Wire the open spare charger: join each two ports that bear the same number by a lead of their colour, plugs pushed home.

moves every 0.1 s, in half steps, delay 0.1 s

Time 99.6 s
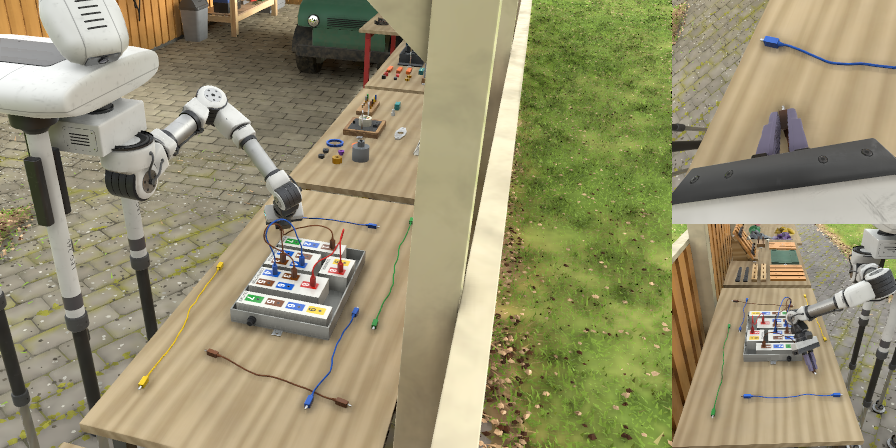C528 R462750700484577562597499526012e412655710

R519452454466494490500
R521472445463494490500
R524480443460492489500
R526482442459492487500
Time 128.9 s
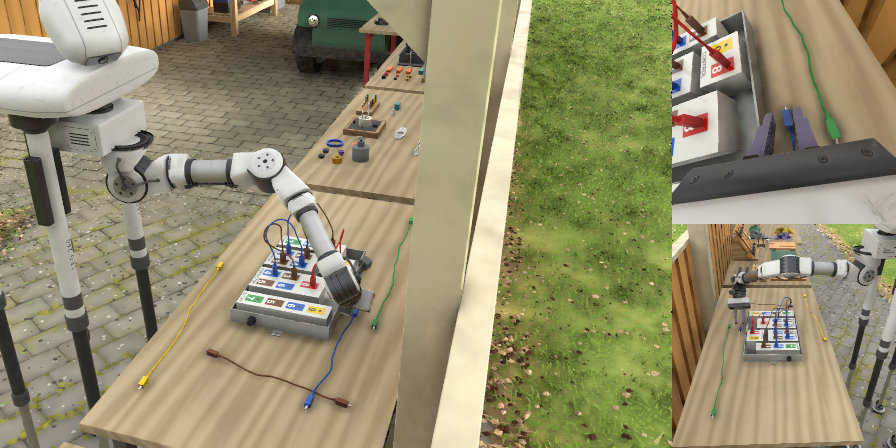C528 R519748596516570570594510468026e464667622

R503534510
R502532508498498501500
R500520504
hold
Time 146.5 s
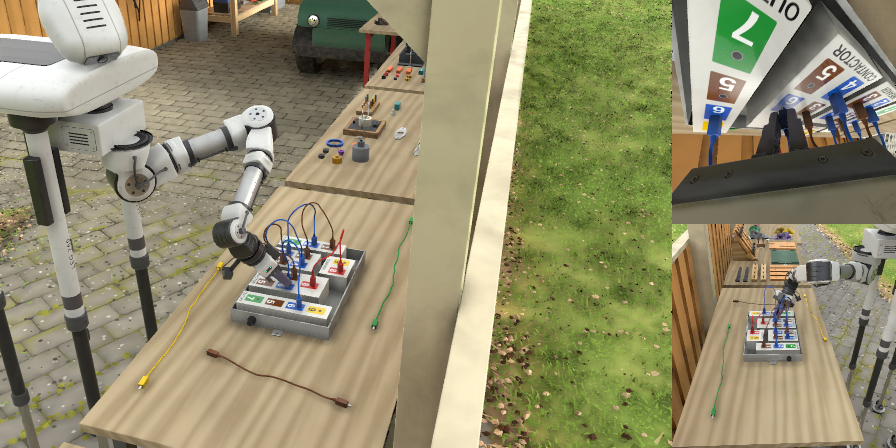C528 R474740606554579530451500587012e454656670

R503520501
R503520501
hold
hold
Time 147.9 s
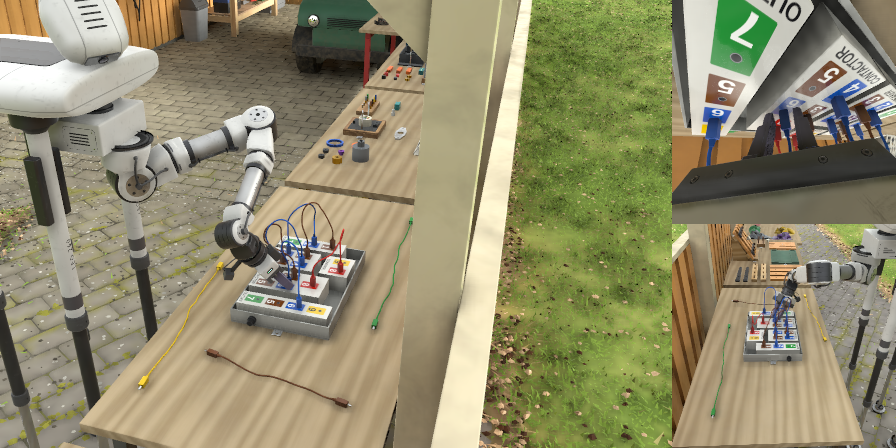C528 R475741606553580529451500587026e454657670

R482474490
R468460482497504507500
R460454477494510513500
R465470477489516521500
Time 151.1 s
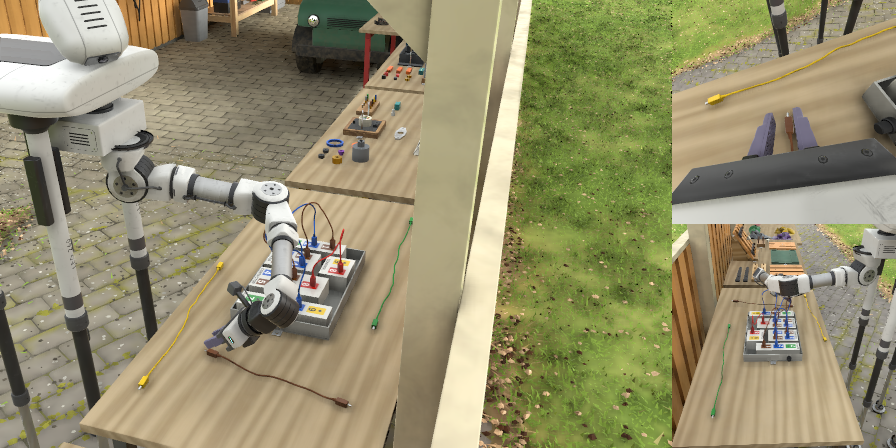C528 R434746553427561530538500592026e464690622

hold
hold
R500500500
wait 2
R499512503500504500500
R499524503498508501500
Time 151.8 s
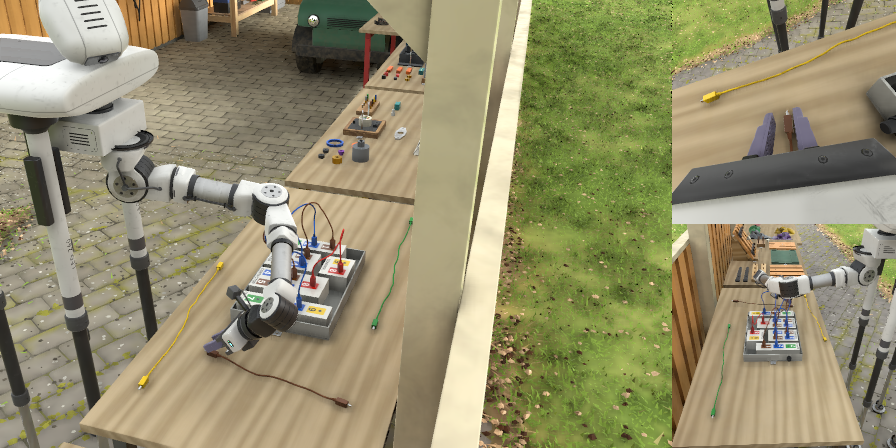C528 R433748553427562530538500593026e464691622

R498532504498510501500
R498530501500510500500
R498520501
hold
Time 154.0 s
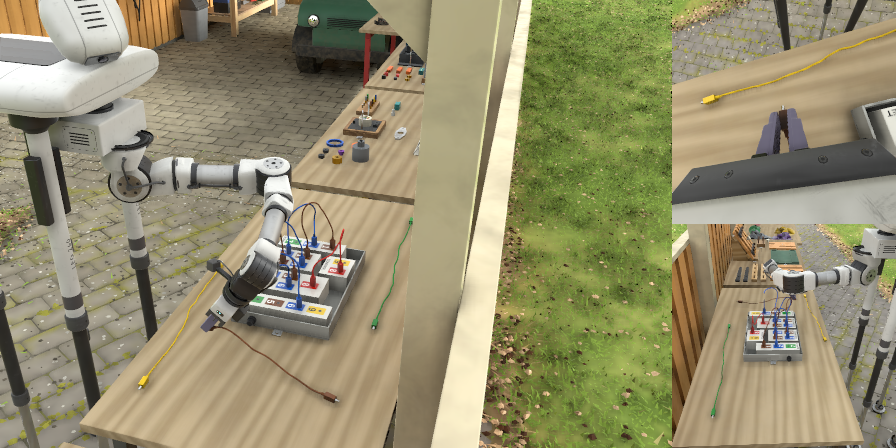C528 R430739560444581517529500596012e465678639

R499482526493480469500
R504482526495480468500
R507480526496480467500
R511480526496480467500
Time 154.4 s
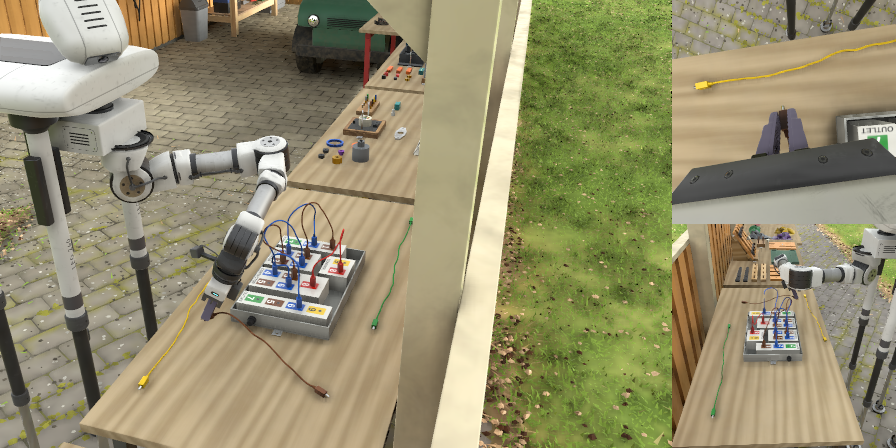C528 R430736566462592505515500599012e463668650

R517480527496480467500
R522480529498480466500
R527480528501480467500
R531482528503480466500e481456519
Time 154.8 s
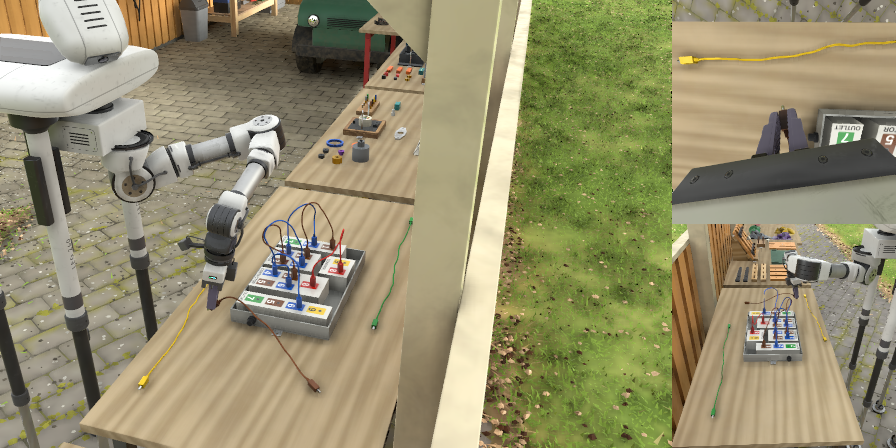C528 R433732571484599499501501600012e459656658

R536484525503480466500e488480519
R542486526504480467500e493498516
R545488524504480467500e498504508
R547492523506478468500e499494498
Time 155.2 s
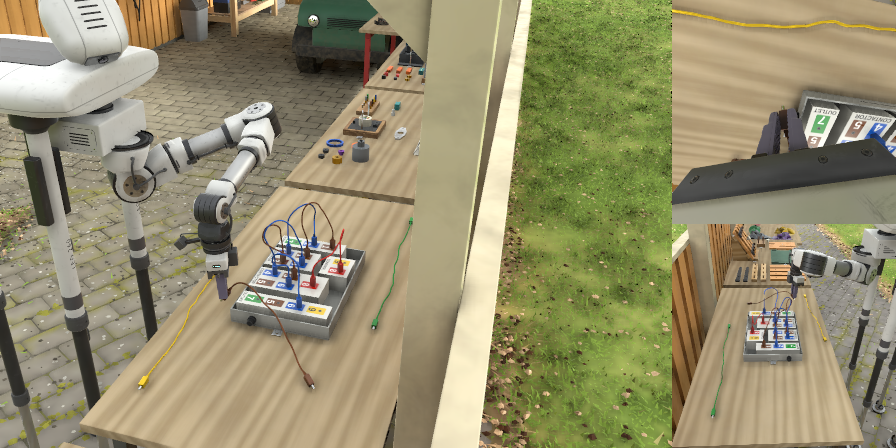C528 R440729577507600501487500599012e456651661

R551496523508478467500e502496492
R557498521510478466500e507504484
R561500519510480466500e507500481
R564502520511480468500
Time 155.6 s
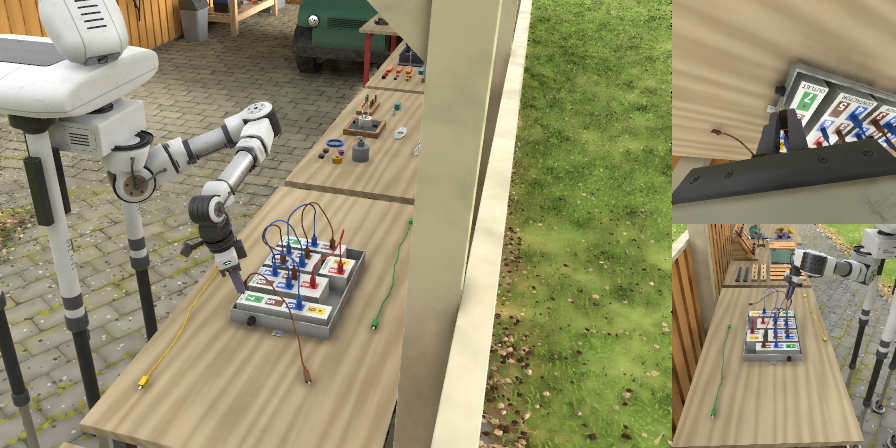C528 R450728581529595508472500596012e456651660

R564504520512480469500
R562506521512480469500
R555518518513480471500
R547528516512484477500
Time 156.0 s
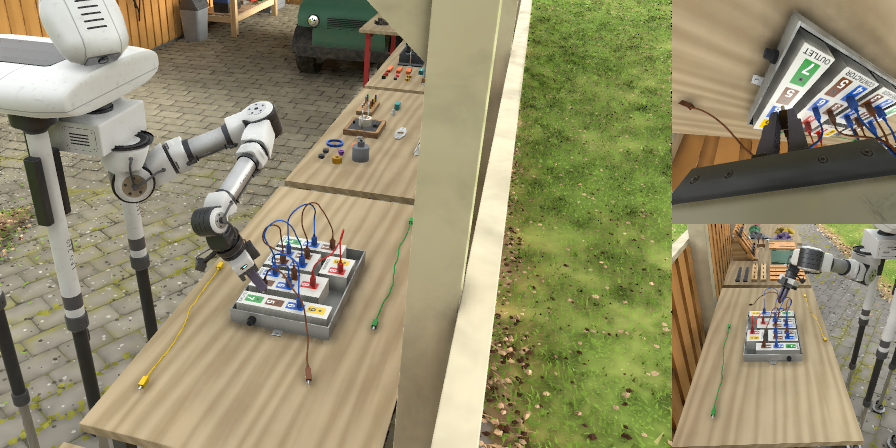C528 R463729585547586521459500591012e457648655

R529534508508490486500
R512534504
R503522501
hold
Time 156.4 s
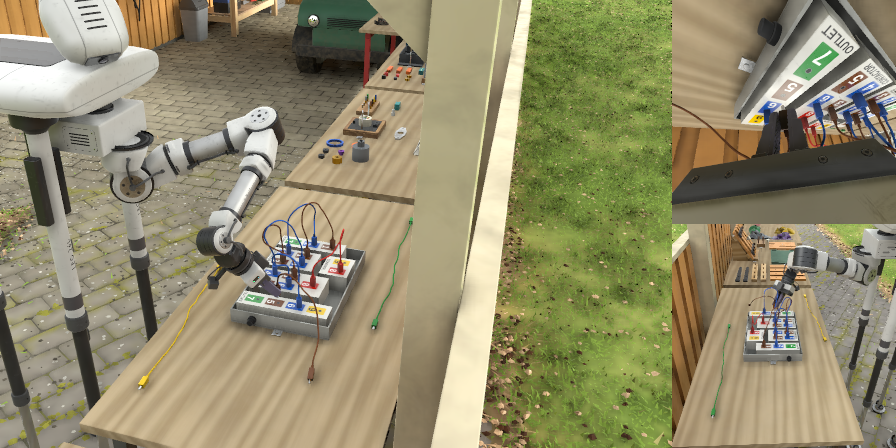C528 R469735587554579530451500587012e459650648

hold
hold
hold
hold
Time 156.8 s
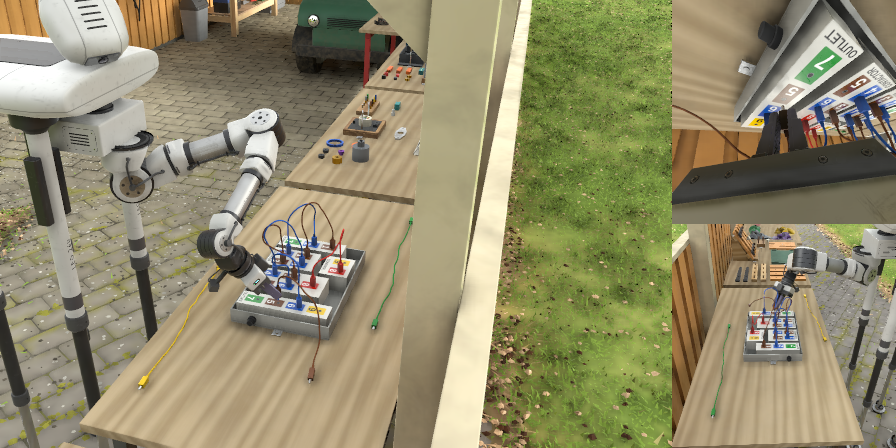C528 R470736587554579530452500588012e460651648

hold
hold
hold
R499510503
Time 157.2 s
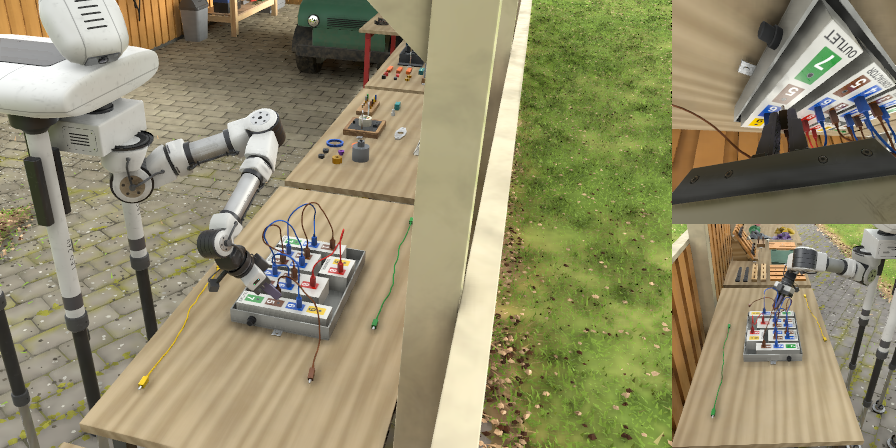C528 R469736587554579530452500588012e460651648

R499522505502500499500
R500526504
R502520503
R501516502
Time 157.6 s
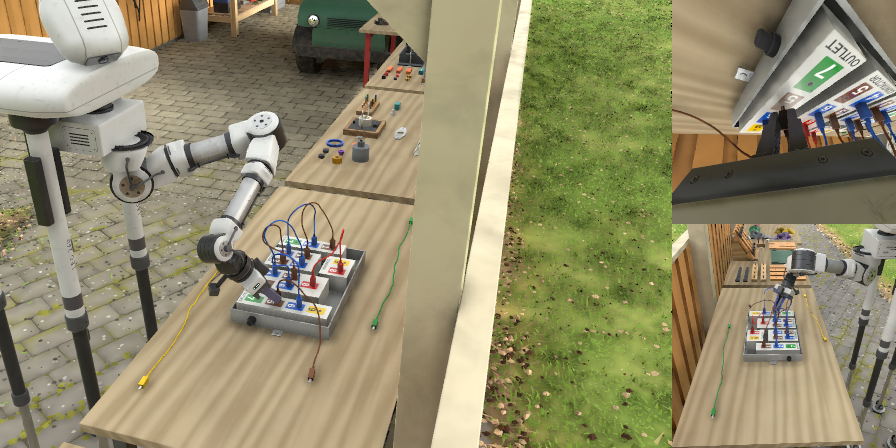C528 R469739588554578530452499588012e460653647

R501518502
R500518500
R501518502
R501520502
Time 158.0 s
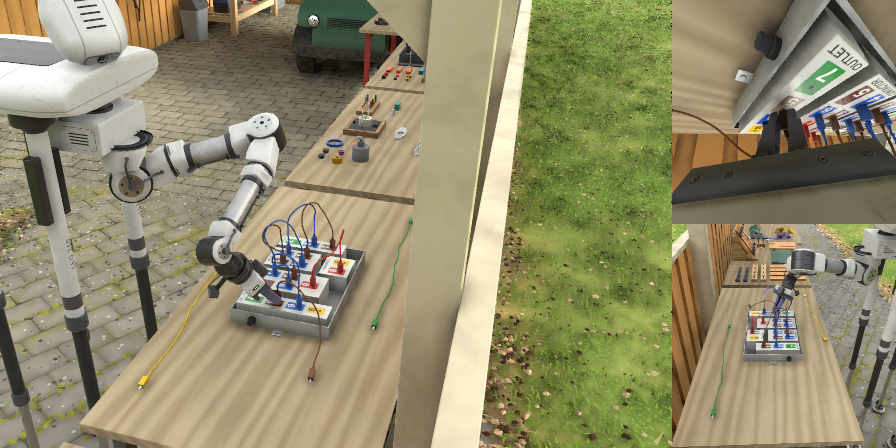C528 R469740588556577531452500587012e461653646

R501518502
R501516502
R501518502
R501520502
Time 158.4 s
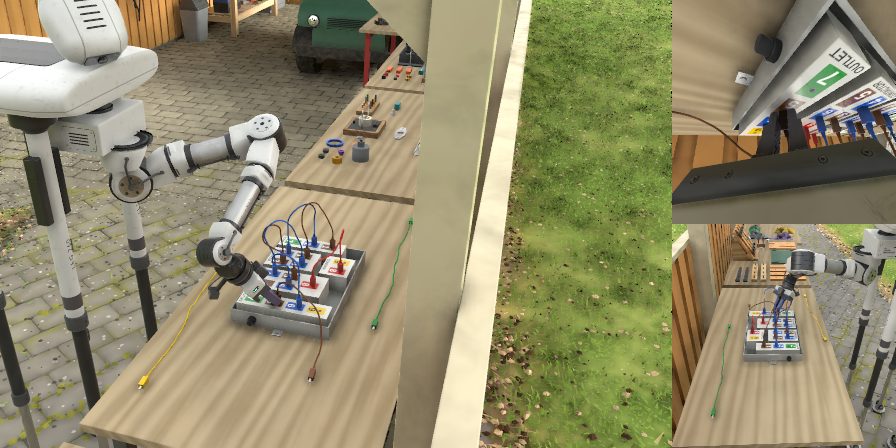C528 R469741588555578531452500588012e461654646

hold
hold
R502500499498500501500
R501500502498500504514
hold
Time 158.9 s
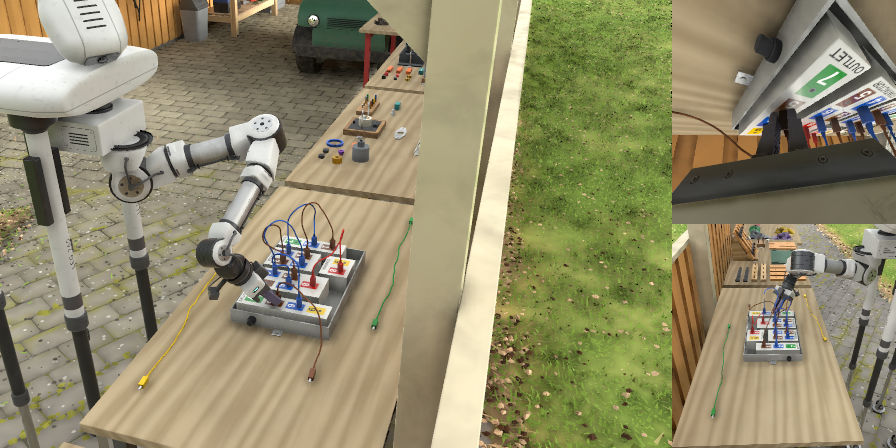C528 R469741588555577531452500588012e461654646

hold
hold
hold
hold
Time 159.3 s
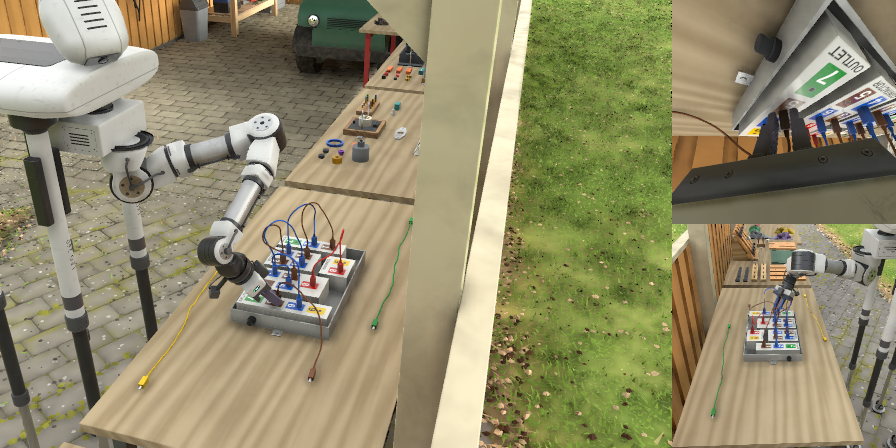C528 R469741588554578530452500588025e461654647

R499498498
R491488494
R484476489
R476462480496496505500
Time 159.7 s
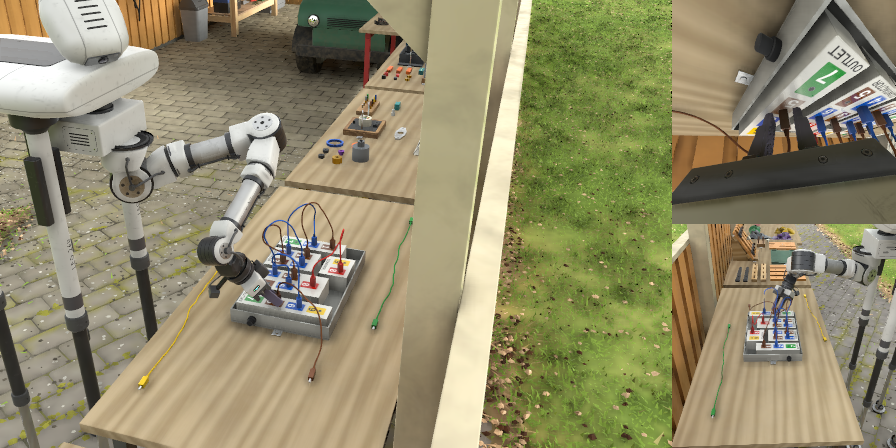C528 R469740588554578530452500588026e461653647

R478456471493494511500
R495474468487490522500
R515496470484488528500
R526510473481486530500
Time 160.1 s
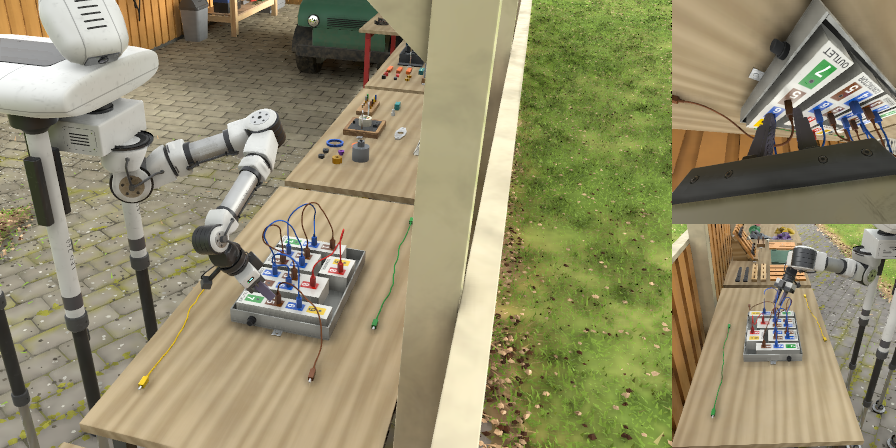C528 R465733583547584528449500586026e460651647

R527510472478486530500
R527510472478486530500
R528508469478484530500
R527508467477484528500
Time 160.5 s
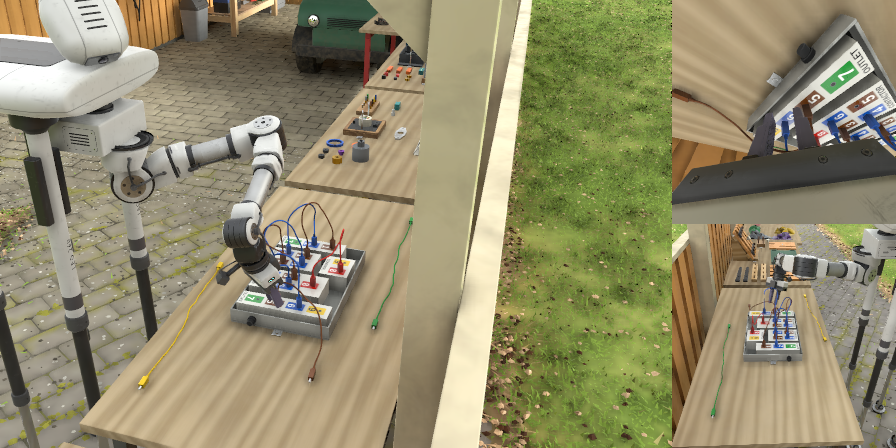C528 R471735577526595519440500580026e461657653

R527506463476484526500
R525504461477482523500
R525502461477480523500
R524502459477480523500
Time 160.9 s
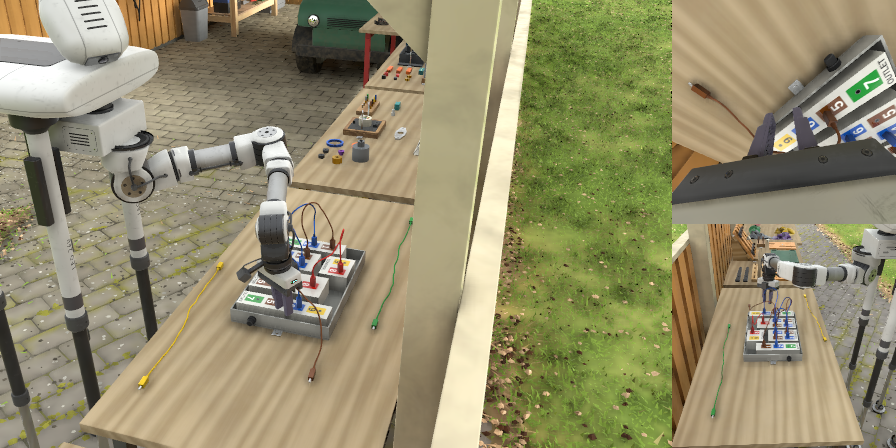C528 R476736570506600506431500572026e462666655

R526502458476480522500
R525500457475480520500
R525500457474478518500
R523500458474478518500
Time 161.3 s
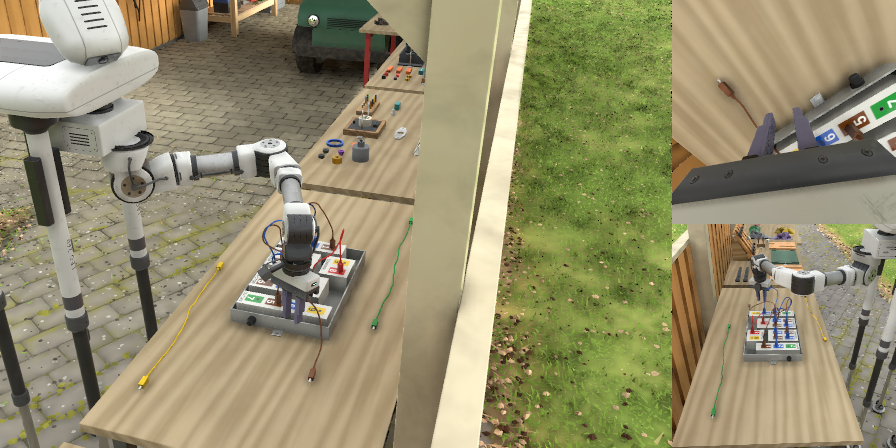C528 R481736561491599489421499562026e463674654

R522498456473476517500
R522498456473476514500
R522498456473474514500
R525498457472474512500
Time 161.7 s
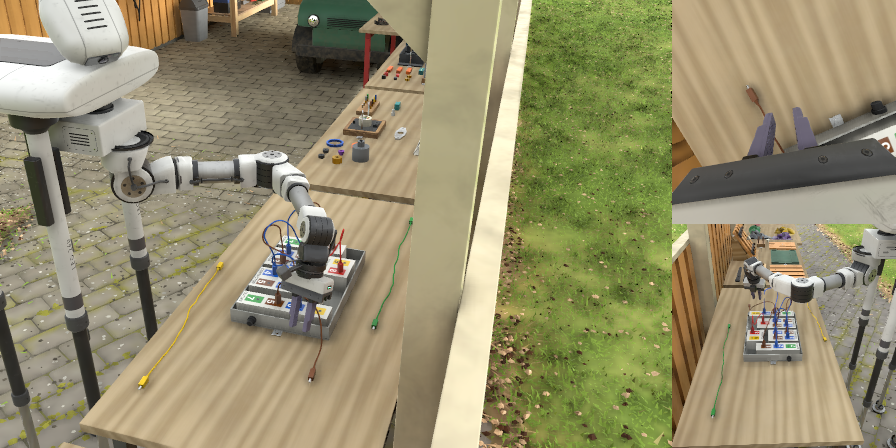C528 R486736552483593469412500548026e463682654

R525498457472474512500
R524502455473474509500
R521514454475476508500
R516538460480482505500
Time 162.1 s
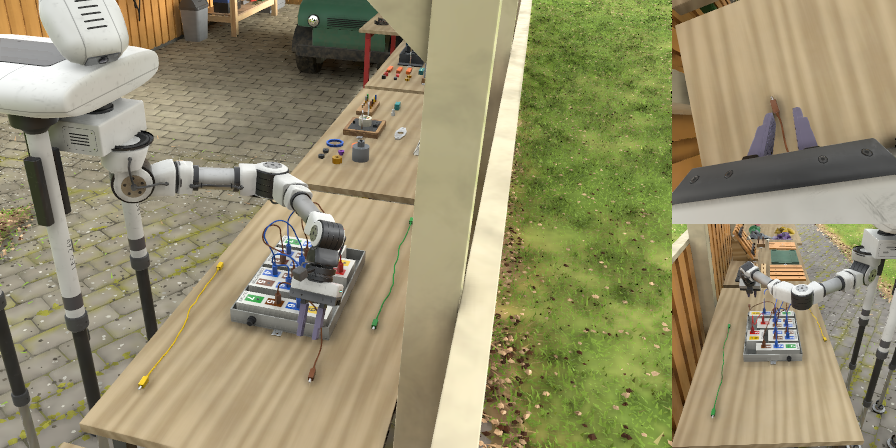C528 R491736544483584449405499531026e462690654

R508558471485488502500
R503560482
R501544490
R500522496
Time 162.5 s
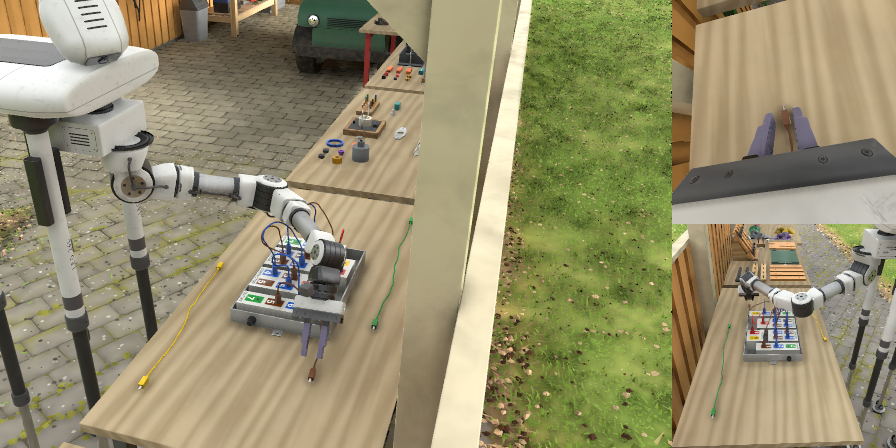C528 R493745537486578439402500522026e460699653

hold
hold
hold
hold
R499506498497500502500
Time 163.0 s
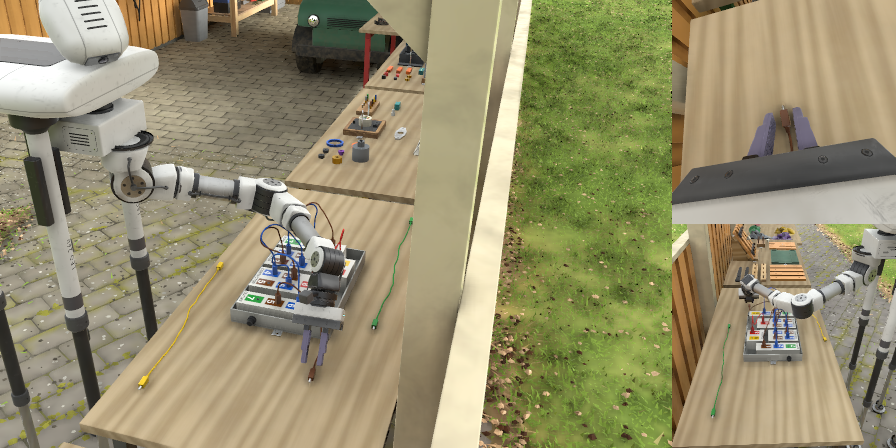C528 R493748537486578438402500522026e460701652

R501514497492498502500
R500524496488496503500
R501530495483496503500
R499528494485498502500
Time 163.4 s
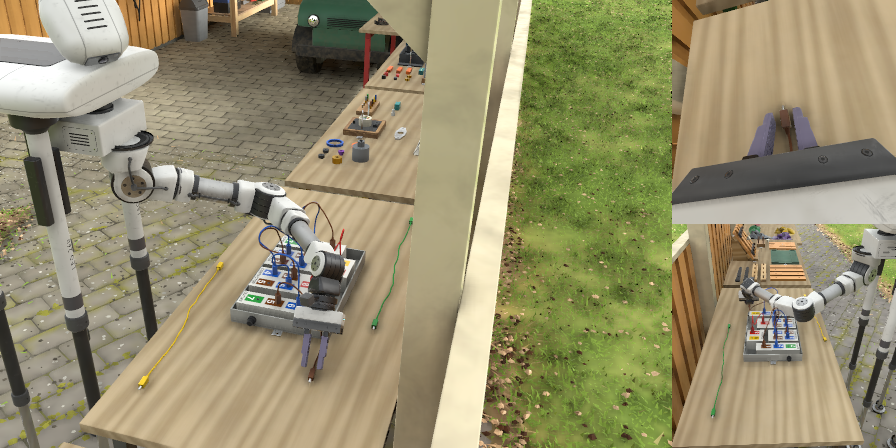C528 R493751536486573434402500521026e459704653

R500520496489498502500
R501510497
hold
R500500500498500501500
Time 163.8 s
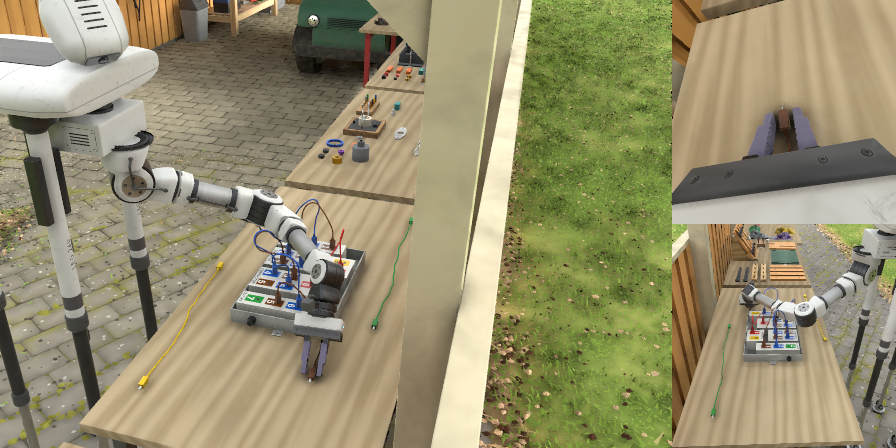C528 R493754535486569429402500520026e456711654

R500500500498500501474
hold
R500500500
hold
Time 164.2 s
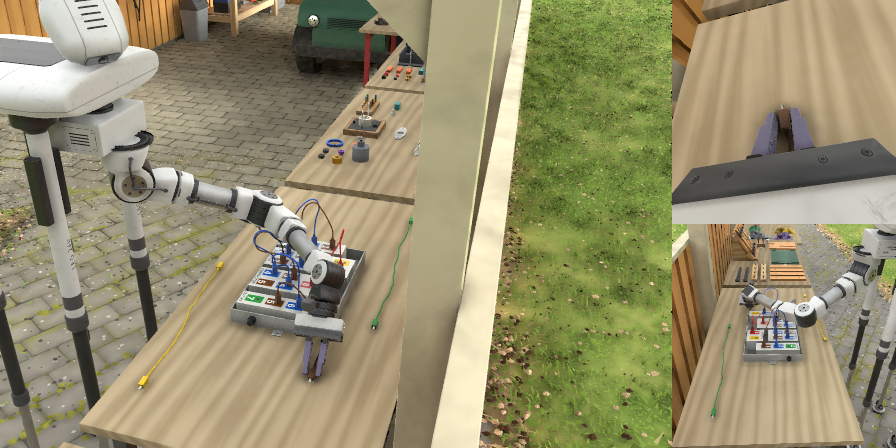C528 R493754535486568428402500520014e456711654

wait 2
R500496500
R500484500
R497468502502500499500
R485448509511504498500e511464507
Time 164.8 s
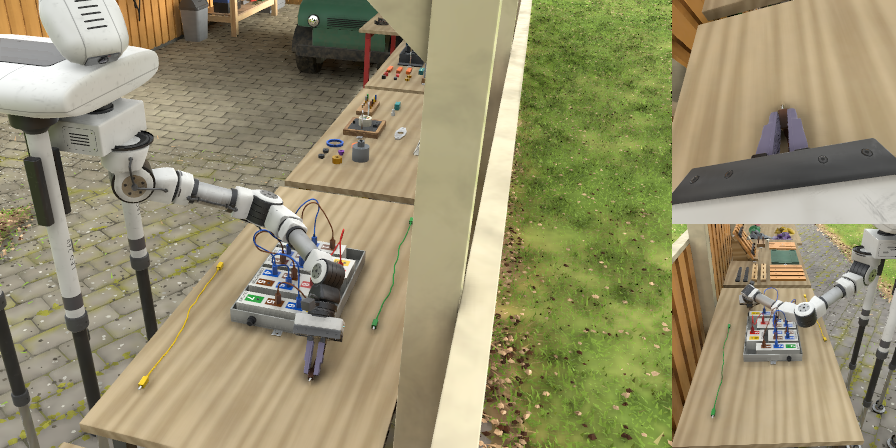C528 R493753535485568428402500520012e456711654

R471438518520508495500
R456452527528510492500
R447478532533512492500
R445494536537512492500
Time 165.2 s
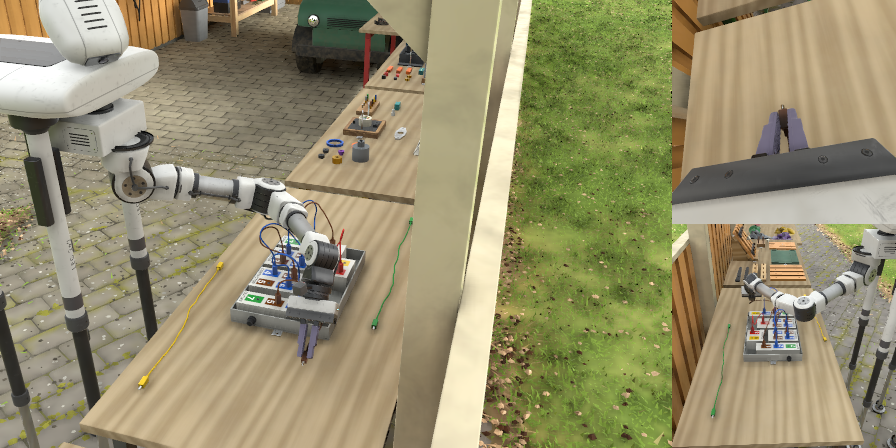C528 R488743538485577438403500523012e459700656

R446494538537512492500
R446492542538514489500
R448490546535514488500
R450490549534514486500
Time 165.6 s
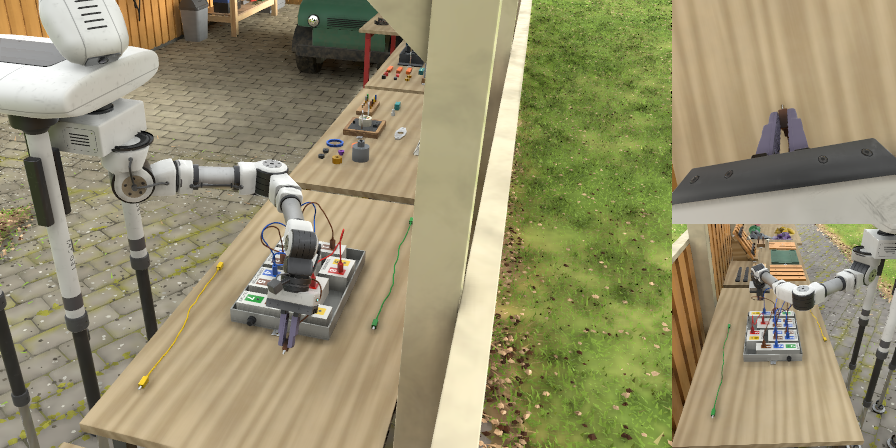C528 R477742546487591460405500532012e462687656

R452488552534514486500
R455484558536514485500
R458482561536516485500
R461480566533516485500
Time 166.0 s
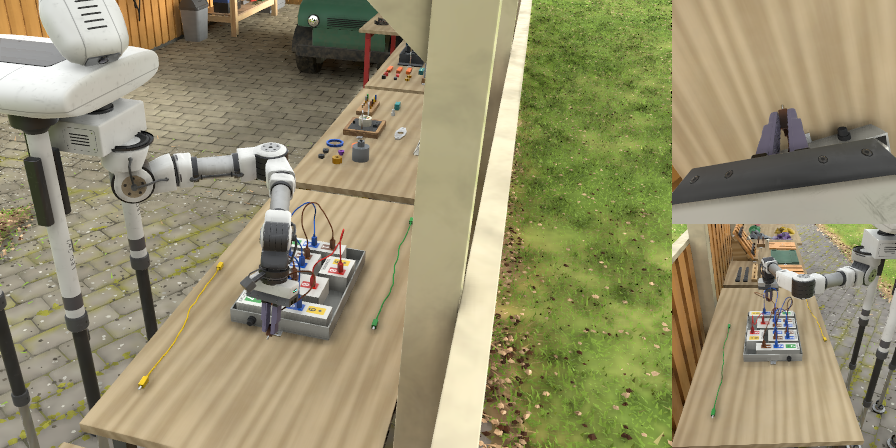C528 R467739557493598484409501541012e462674655

R465480570533516485500
R472480573533514482500
R478480575532516480500
R484482578531516481500
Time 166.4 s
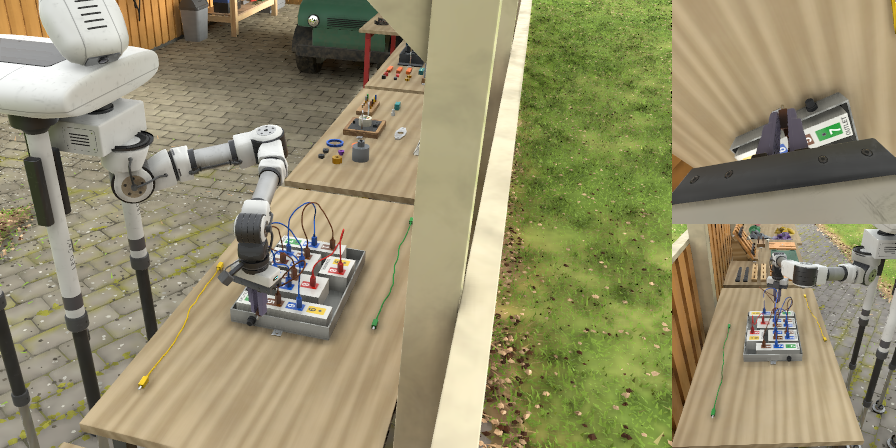C528 R460735571504600507414500551012e461662655

R493484581530516480500
R500486584530516480500
R505486586530516477500
R511488587530514477500
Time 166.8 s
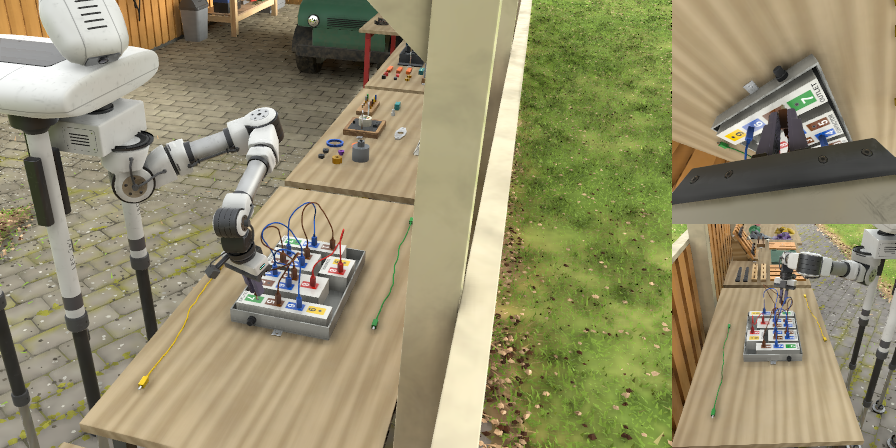C528 R458732587520594526421501561012e457652657

R515492587528514476500
R516502579524514478500e484476519
R514516569521512480500
R509528541513508487500
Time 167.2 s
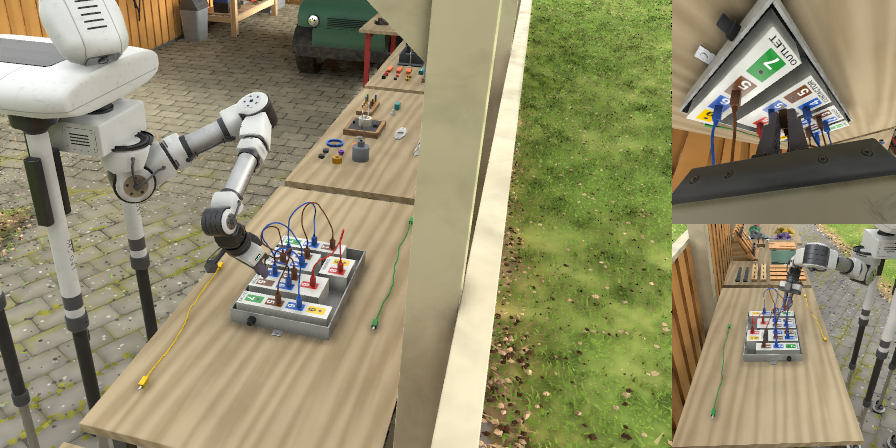C528 R460731604538583540428500569012e453644661

R503532517
R501522502
hold
hold
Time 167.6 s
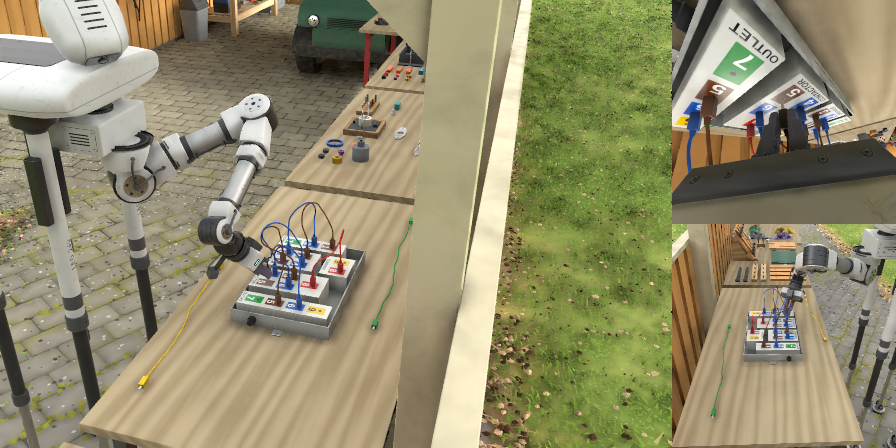C528 R461736610544579543430500572012e454645660

hold
hold
hold
hold
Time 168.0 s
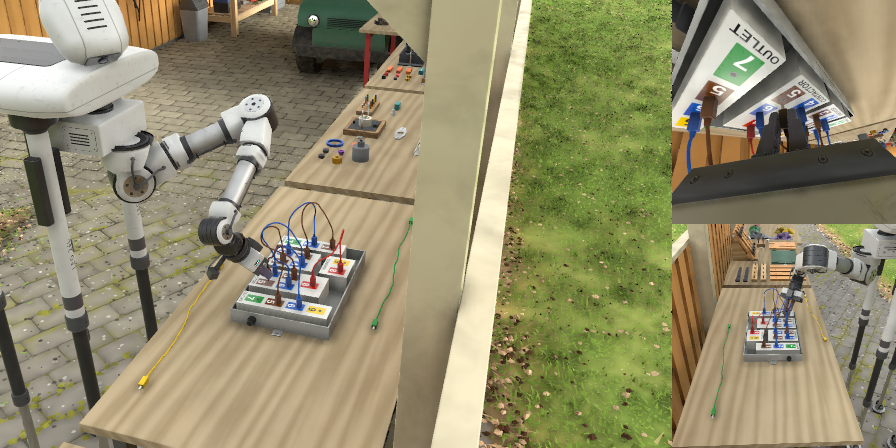C528 R461736610544579543430500572012e454645661

hold
hold
R501508502
R500518504
R500522504
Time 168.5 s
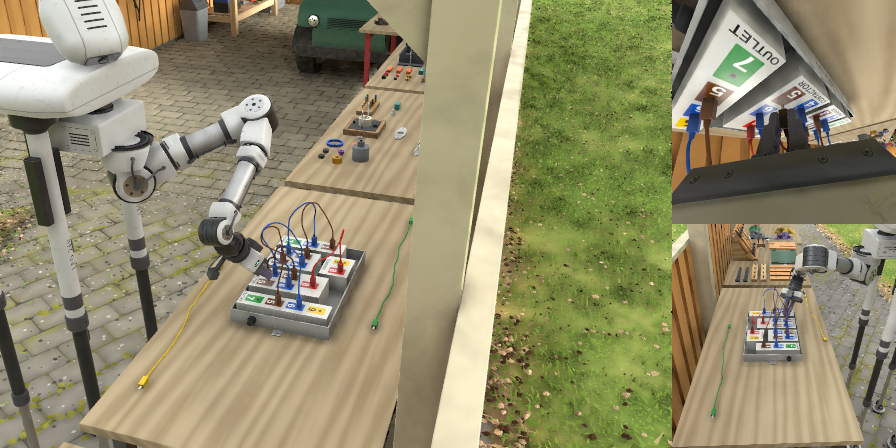C528 R462737610544579543430500571012e454646661

R501520502
R502516499498500501500
R502514499
R503516501
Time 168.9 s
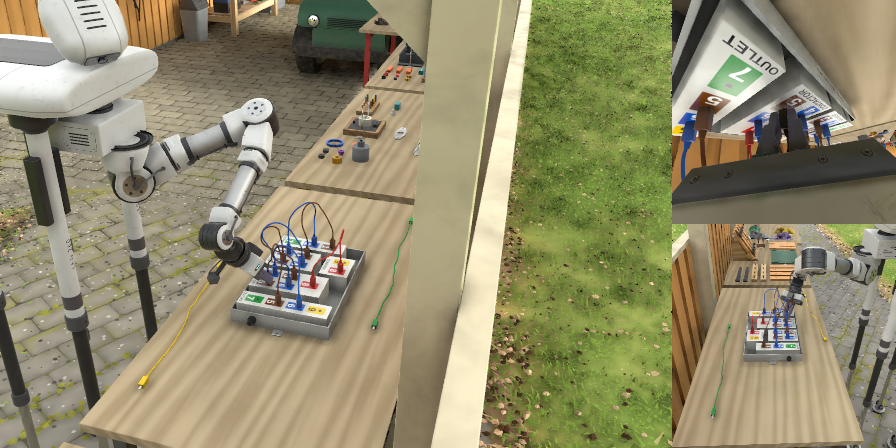C528 R461740610544579543430500571012e455648660

R502514499
R502514499
R502516499
R503518501
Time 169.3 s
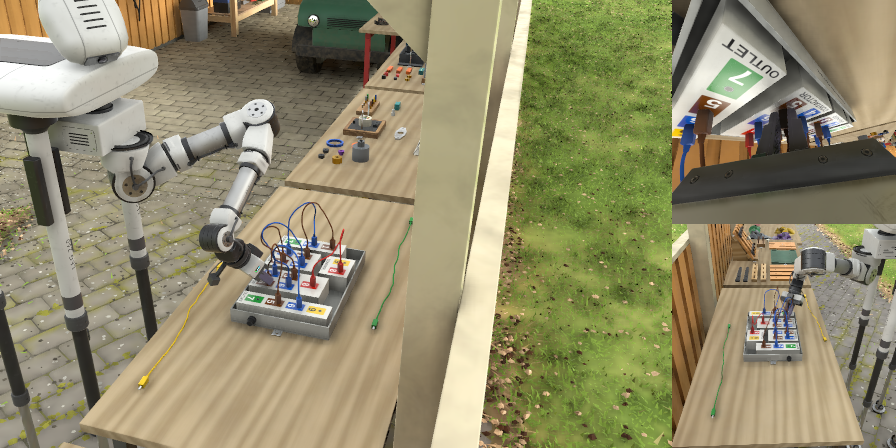C528 R461741610544578544430500571012e456649659

R503520501
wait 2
R502500499498500501500
R502498499498500504514
hold
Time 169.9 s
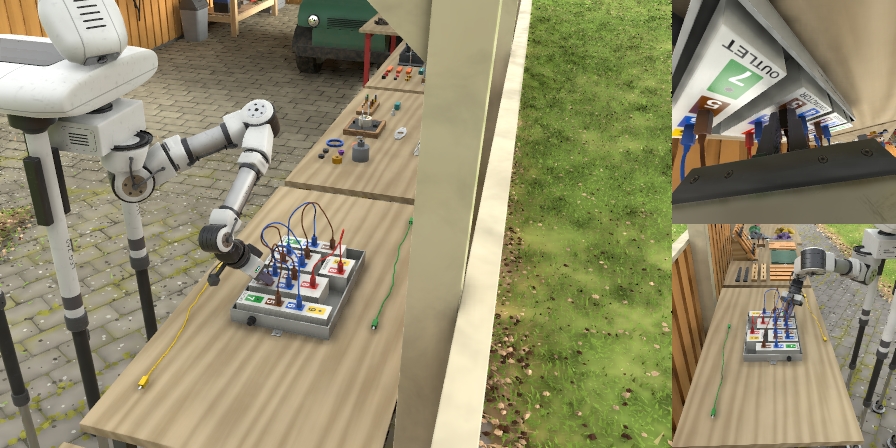C528 R461741610544578544430500571012e456649659

hold
hold
R498498501
R492488495
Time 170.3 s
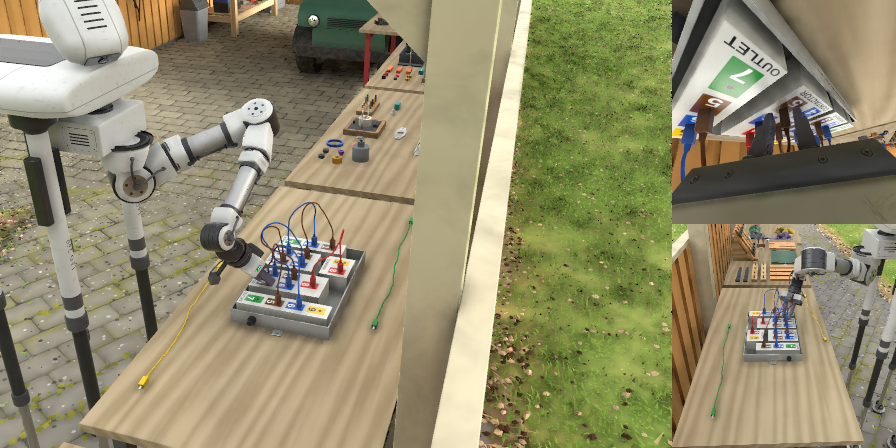C528 R462740610543579543430499571026e455648660

R483472484
R472452466495500503500
R461438451489498509500
R456440440483494518500
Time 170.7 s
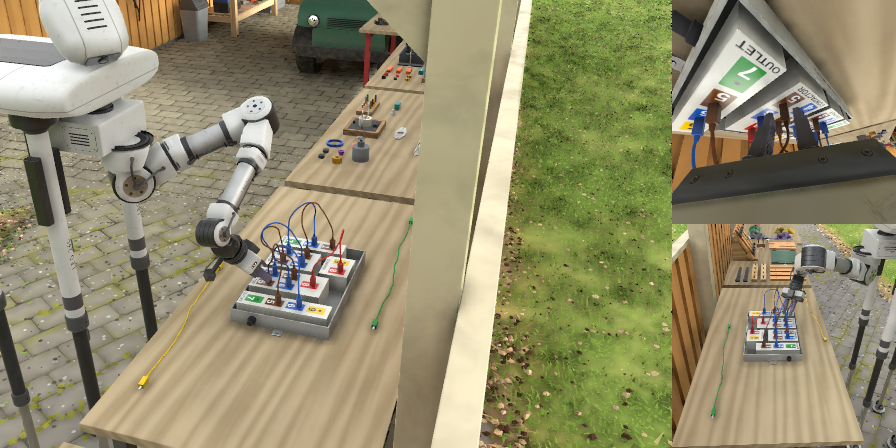C528 R459735607543580542430500571026e455645658

R458448434475492525500
R465456430473492528500
R473460430470492528500
R492466430470490528500e509534511
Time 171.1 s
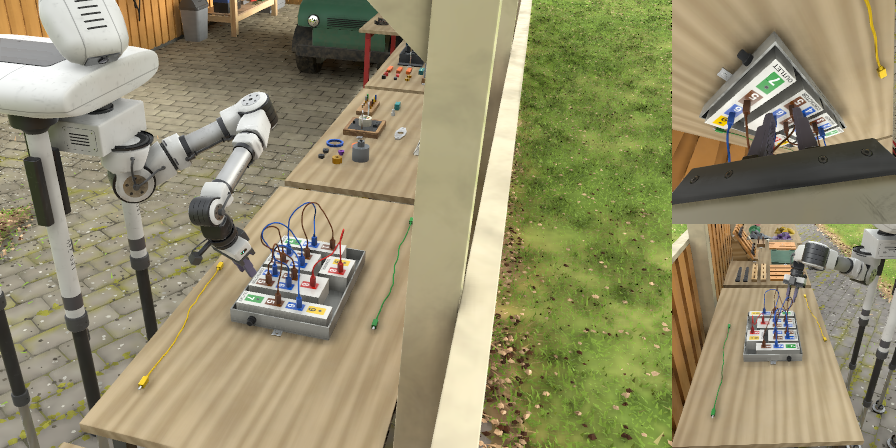C528 R451724594529591531427500568026e454644659

R512472432471486525500
R539480434471484525500
R561488435470482523500
R584496442470480520500
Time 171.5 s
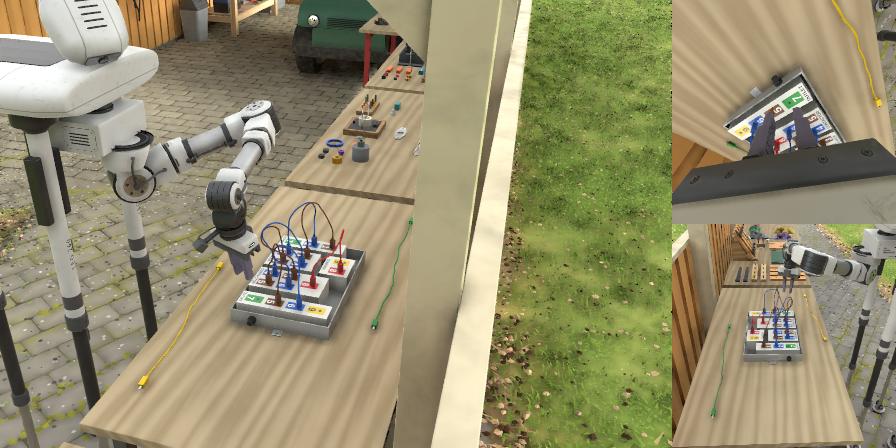C528 R452718580510599513421500561026e456650661

R596504451471480518500
R605510464469482519500
R607516479468484517500
R608522497465486516500
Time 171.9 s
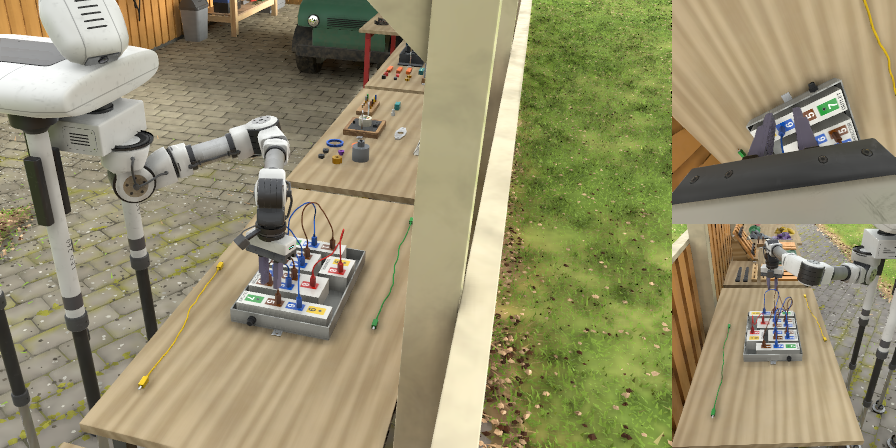C528 R471718570495600493413499550026e458661662

R605526511465486516500
R604530521465488516500
R601532527464490515500
R601532535464490515500
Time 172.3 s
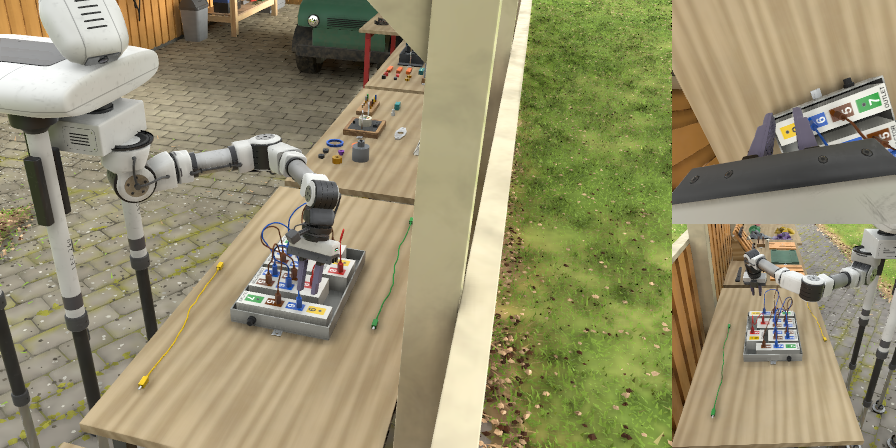C528 R492723571485594469409499542026e458676667

R599532540463490513500
R599532543463492513500
R599532543463492513500
R595536541465492512500
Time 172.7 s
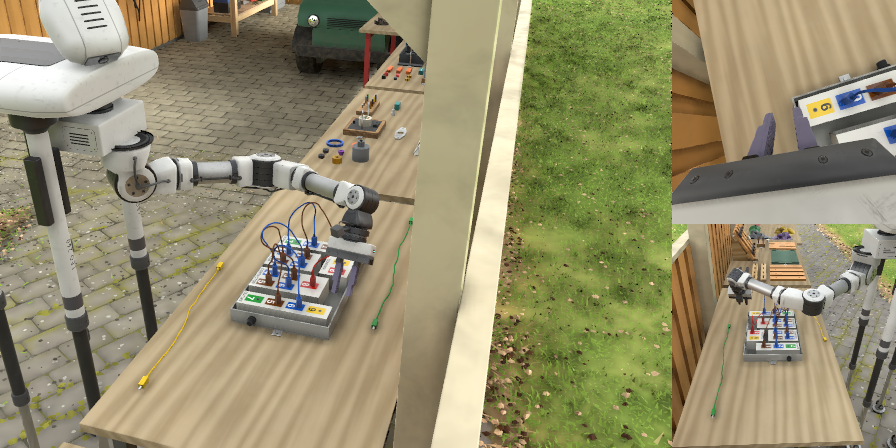C528 R512729578479581445407500536026e457690669

R586542534467492511500
R562558521475494508500
R538568505484496505500
R516562495494498501500
